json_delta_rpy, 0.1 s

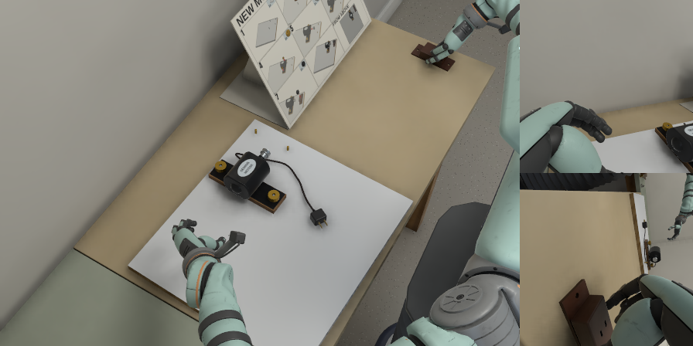R 363 -616 22, 53 -7 -85, 14 99 0, 37, tips 12 5 104, 12 73 105, 5 37 62. L 557 156 153, -1 -71 -70, -100 2 0, 50, tips 13 -8 104, 18 -70 105, 4 -71 105. Base. Camera 142 731 1336, 27 -51 -82, -88 -47 0

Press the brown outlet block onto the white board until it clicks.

{"left": {"grip": 0.63}}
